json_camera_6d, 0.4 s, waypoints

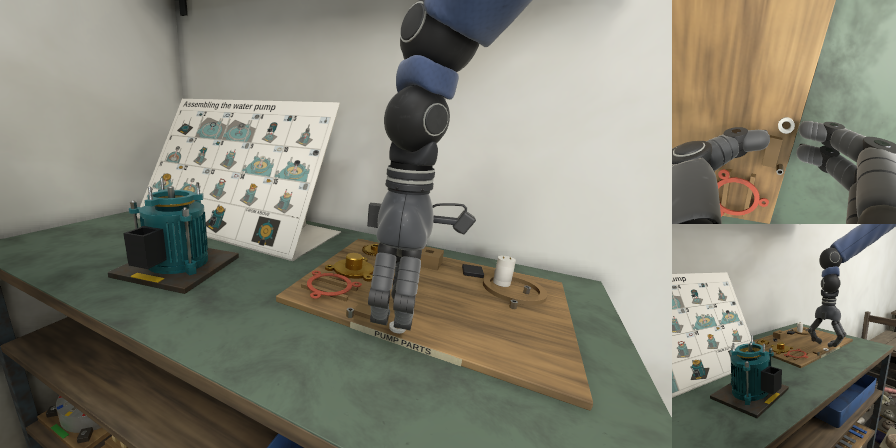R 87 124 486, -4 95 30, -30 28 -91, 32, tips 0 -28 159, 15 26 160, -15 27 160. Base. Camera 303, 4 -95 -30
{"arm": {"position": [0.087, 0.124, 0.486], "rotation": [0.952, 0.128, -0.279, -0.304, 0.275, -0.912], "gripper": 0.032, "thumb": [0.000, -0.028, 0.159], "index": [0.015, 0.026, 0.160], "middle": [-0.015, 0.027, 0.160]}, "base": [0.000, 0.000, 0.000]}

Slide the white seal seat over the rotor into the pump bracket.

{"arm": {"position": [0.090, 0.150, 0.491], "rotation": [0.952, 0.129, -0.278, -0.304, 0.276, -0.912], "gripper": 0.032, "thumb": [0.000, -0.029, 0.159], "index": [0.015, 0.026, 0.160], "middle": [-0.015, 0.027, 0.160]}, "base": [0.000, 0.000, 0.000]}
